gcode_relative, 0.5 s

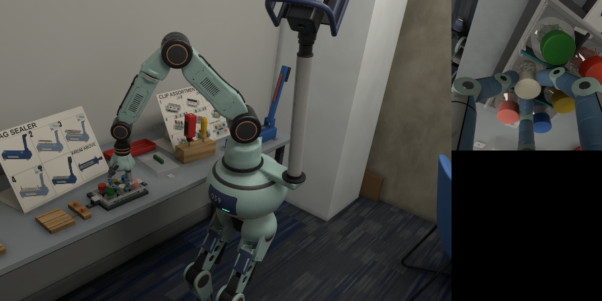R 320 -290 54, -2 -4 -100, 1 -100 4, 24, tips 0 -19 146, 18 10 146, -19 10 146. Base. Camera 1166 918 920, -69 -58 -43, -67 74 8

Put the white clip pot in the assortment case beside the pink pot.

G91 G1 X0.2 Y-0.1 Z6.7 A0.0 B0.0 C0.0 S35.4
M100 (thumb) 0.0 -21.0 7.2
M100 (index) 24.7 14.5 12.1
M100 (middle) -23.9 12.9 10.0
